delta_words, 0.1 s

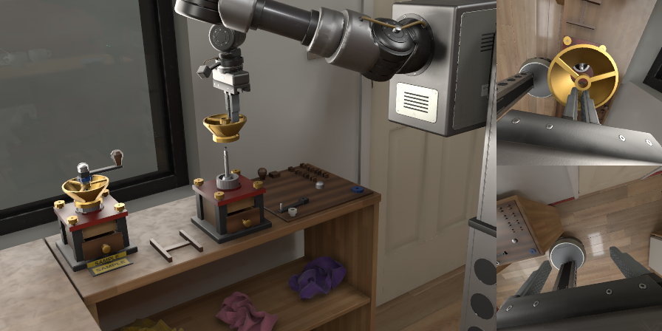R 531 306 1768, 0 100 0, 85 0 52, 110. L -57 374 1381, 0 100 1, -51 -1 86, 8. Base. Camera 674, -2 35 94, 100 5 0

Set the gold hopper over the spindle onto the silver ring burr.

R away 1 L left 2 down 9 near 2 tipnear 1 ccw 1 close 8 B500500500
